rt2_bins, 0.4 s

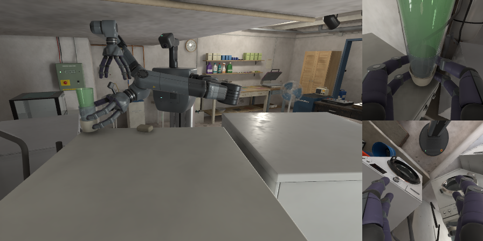R 379 -233 1538, 0 0 -100, 0 100 0, 151, tips 22 -87 176, 22 87 176, -22 87 176, -22 -87 176. L 783 -33 1412, 85 -38 -37, -41 -91 0, 50, tips 22 34 175, 22 -35 175, -22 -36 175, -22 36 176. Camera 1338 590 1655, -88 -36 -31, -38 92 1

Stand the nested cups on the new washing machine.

0 128 128 128 128 128 128 0 128 128 128 128 128 128 128 128 128 128 128 128 112 75 147 128 128 113 198 128 128 128 128 129 128 128 128 128 128 128 128
